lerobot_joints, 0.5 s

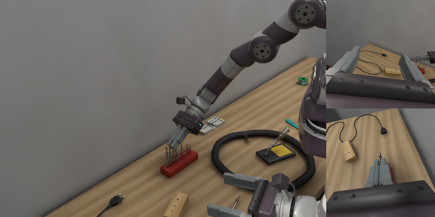R joints -8 69 55 19 -94 -51 -135, 555 58 109, 22 81 -54, 97 -25 1, 4. L joints 102 63 32 120 -96 -81 149, 247 368 251, 100 5 -7, 5 -100 7, 94. Torso joints 914. Camera 13 945 796, 48 -75 -46, -86 -51 -7
{"right_j1.pos": -8.2, "right_j2.pos": 69.1, "right_j3.pos": 55.1, "right_j4.pos": 18.7, "right_j5.pos": -94.5, "right_j6.pos": -50.9, "right_j7.pos": -135.3, "right_grip.pos": 5, "left_j1.pos": 102.3, "left_j2.pos": 63.4, "left_j3.pos": 31.7, "left_j4.pos": 119.7, "left_j5.pos": -95.7, "left_j6.pos": -81.2, "left_j7.pos": 149.2, "left_grip.pos": 100, "t1.pos": 914.2}

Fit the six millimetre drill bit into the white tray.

{"right_j1.pos": -8.2, "right_j2.pos": 59.7, "right_j3.pos": 60.0, "right_j4.pos": 22.7, "right_j5.pos": -95.1, "right_j6.pos": -51.0, "right_j7.pos": -134.5, "right_grip.pos": 0, "left_j1.pos": 102.2, "left_j2.pos": 63.3, "left_j3.pos": 31.7, "left_j4.pos": 119.7, "left_j5.pos": -95.6, "left_j6.pos": -81.3, "left_j7.pos": 149.2, "left_grip.pos": 100, "t1.pos": 914.1}
